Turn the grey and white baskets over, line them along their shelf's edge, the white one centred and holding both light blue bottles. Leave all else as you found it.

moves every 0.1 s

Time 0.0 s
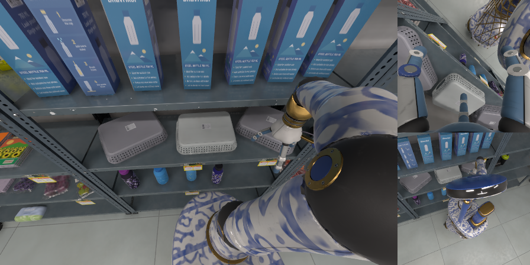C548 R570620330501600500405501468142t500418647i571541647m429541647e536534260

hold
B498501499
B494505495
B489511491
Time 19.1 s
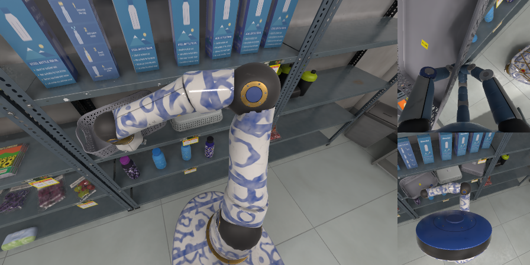C548 R437625344484586549536551422002t500484644i505498645m495500645e523542309

R494507505505512510500
R497503502503506506500
hold
hold
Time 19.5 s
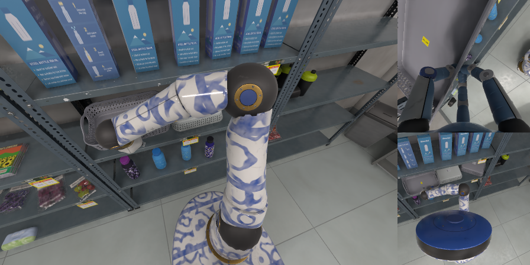C548 R435626345482583553526556421002t500484644i504499645m495500645e521541306

hold
R495504504
R489508509500501499500
R479515516500502499500
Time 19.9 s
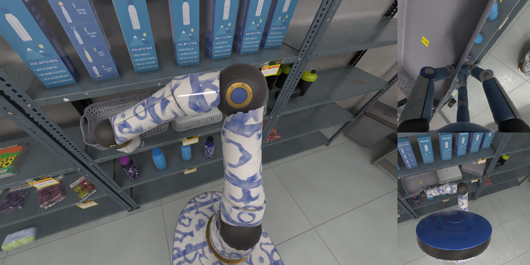C548 R432629347483583553526555421002t500484644i504499645m495500645e518543309

R471520522500503499500
R466524525499503499500e465531535
R465526527499503499500
R465527527500503500500
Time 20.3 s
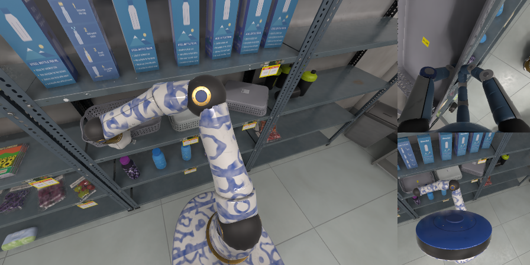C548 R418640358488585551523552418002t500484644i505499645m495500645e504555323

R466528525500503500500
R471530522500502500500
R476532518501502500500
R481534513
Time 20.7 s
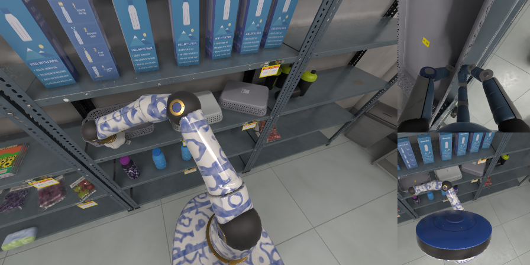C548 R407654367492586551521551417002t500484644i505499645m495500645e489570330

R485534510
R490531508
R493527505
R496521502
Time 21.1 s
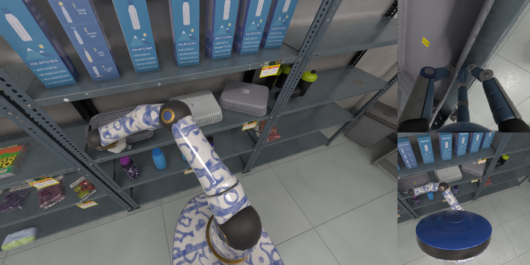C548 R403667370491586551521552417002t500484644i505499645m495500645e483579332

R498515500e498510504
R500509500
R500505501
R500502500501500501500
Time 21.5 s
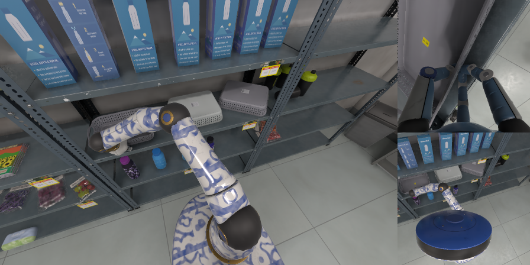C548 R402671370491585551521552417002t500484644i505499645m495500645e482583333

hold
hold
R501498499500497501500t500513494i479491485m520491486
R501497499500494501500t500504498i492497496m507497496
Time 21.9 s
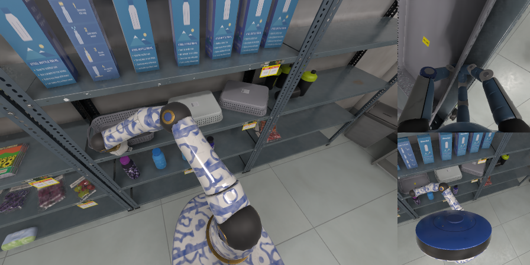C548 R403671370489585551523552418002t500483645i505499645m495500645e483582334

R502495498500493502500t500499500i501500500m499500500
R502493496500494502500t500499500i501501500m499501500
R502490495500496501500t500499499i502501499m499501499
R502488495t500498499m499501499
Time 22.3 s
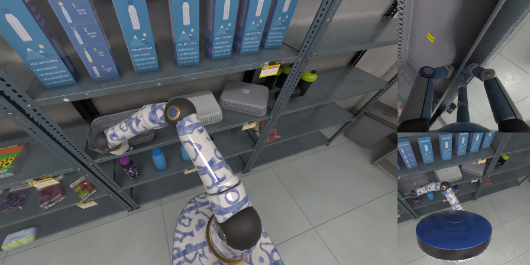C548 R403667368483585550528553420006t500481645i507500645m492501645e486579334

R502488497t500494500i505504500m495504500
R501488497t500487502i515511501m485511501
R500483497t500482502i520515501m481513501
R501476496t500480501i521515501m480514501
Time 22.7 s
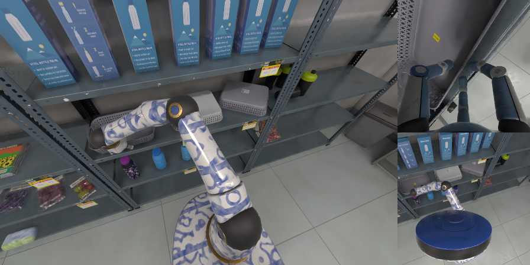C548 R403661367483585550528553420040t500466646i522511646m478511646e488575333

R503469495502500501500t500488501
R503466493504500502500t500495500
R503465492506500502500t500501500
R503468492508500502500t500503500
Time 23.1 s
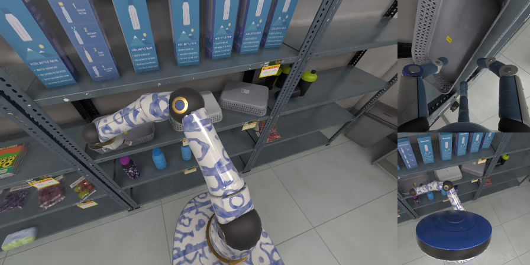C548 R404646364481581555526559423062t500458646i532519647m468518646e492566328

R502475493507500502500t500504500
R501483495505500502500
R501492498t500502500
hold
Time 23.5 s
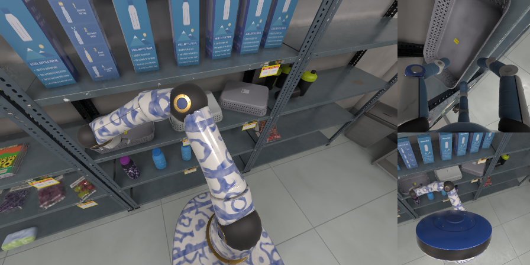C548 R405640363479577560525564427060t500462647i533519647m468519646e493561324

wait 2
B500498500
B500491500
B500481500
B500471500
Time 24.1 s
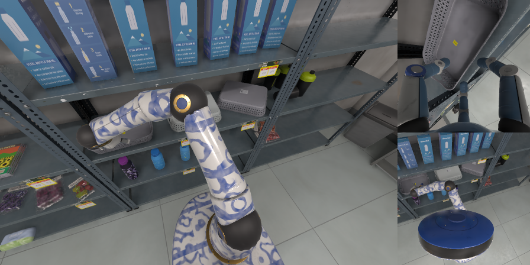C548 R405640363479577560525564427060t500462647i533519647m468519646e494561324

B500462500
B500454500
B501447500
B501443500
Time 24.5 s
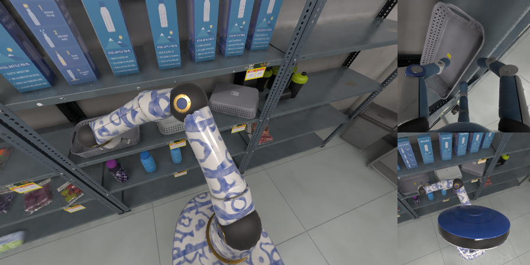C548 R405640363479577560525564427060t500462647i533519647m468519646e493561324

B500439500
B500437500
B500436500
B500438500
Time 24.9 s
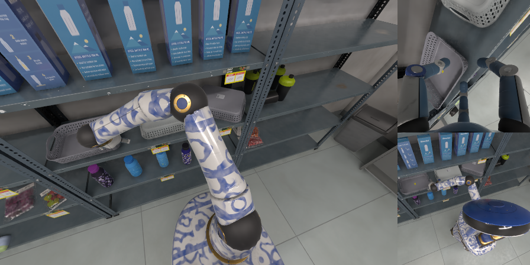C548 R405640363479577560525564427060t500462647i533519647m468519646e493561324

B500442500
B501447500
B501454500
B500461500
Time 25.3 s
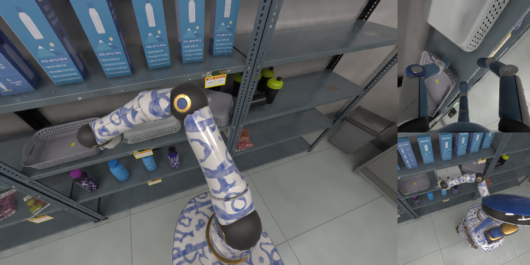C548 R405640363479577560525564427060t500462647i533519647m468519646e493561324

B500471500
B500480500
B500491500
hold
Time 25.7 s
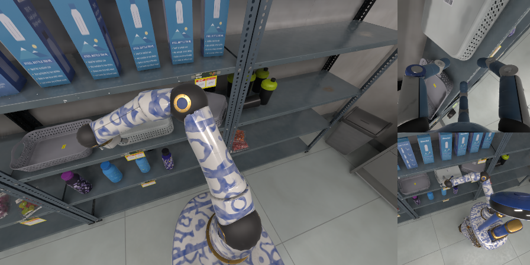C548 R405640363479577560525564427060t500462647i533519647m468519646e493561324

hold
hold
hold
hold
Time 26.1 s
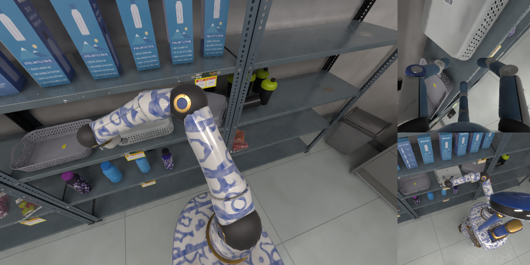C548 R405640363479577560525564427060t500462647i533519647m468519646e493561324

R501499501500496497500t500498500i502501500m498501500
R503497503501490493500t500493500i507504500m493504500
R505494506501482489500t500487500i511507500m489507500
R507492508501475485500t500484500i514508500m486508500
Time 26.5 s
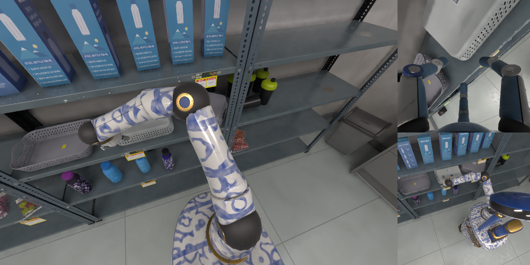C548 R406639364478579558541561432073t500455647i538522647m462522646e496560325

R508491510502470482500t500483500i516509500m484509500
R508491509503468481500t500483500i516509500m484509500
R508491509503467481500t500487500i514508500m486508500
R509491510503466482500t500490500
